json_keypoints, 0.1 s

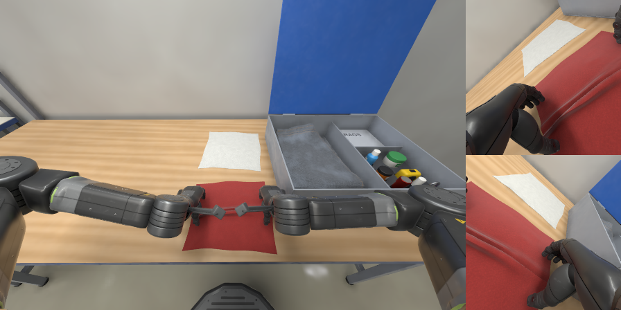R 388 -108 22, 3 0 -100, 100 -2 3, 78, tips 15 0 125, 21 93 126, 4 93 125, -13 94 122, -28 95 107. L 386 115 23, 4 -1 -100, -100 2 -4, 78, tips 15 0 124, 21 -93 125, 4 -93 125, -13 -94 122, -27 -95 107. Base. Head 0 38. Camera 126 0 527, 72 0 -69, 0 -100 0
{"right": {"points": [384.4, -107.9, 142.4, 338.8, -107.1, 21.0, 437.1, -108.9, 23.9], "thumb": [14.6, 0.0, 124.8], "index": [20.9, 93.3, 125.8], "middle": [4.0, 93.4, 125.2], "ring": [-12.8, 94.1, 121.8], "little": [-27.9, 94.9, 107.1]}, "left": {"points": [381.3, 116.1, 142.8, 336.8, 116.2, 21.0, 434.8, 114.2, 24.7], "thumb": [15.0, 0.1, 124.1], "index": [20.8, -93.0, 125.2], "middle": [3.9, -92.9, 125.1], "ring": [-12.8, -93.6, 122.0], "little": [-27.2, -94.7, 106.9]}, "base": [0.0, 0.0, 0.000], "head": [0.001, 0.665]}

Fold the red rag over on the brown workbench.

{"right": {"points": [384.7, -108.0, 141.1, 339.4, -107.2, 19.7, 437.2, -109.0, 22.6], "thumb": [14.7, 0.1, 124.9], "index": [20.9, 92.8, 125.7], "middle": [4.1, 93.6, 125.2], "ring": [-12.7, 94.3, 121.8], "little": [-28.1, 95.4, 107.5]}, "left": {"points": [381.6, 115.9, 141.3, 337.0, 116.0, 19.6, 434.8, 114.1, 23.2], "thumb": [15.1, 0.0, 124.1], "index": [20.7, -93.2, 125.1], "middle": [4.0, -93.1, 125.1], "ring": [-12.7, -93.8, 122.0]}, "base": [0.1, -0.3, 0.000], "head": [0.003, 0.664]}
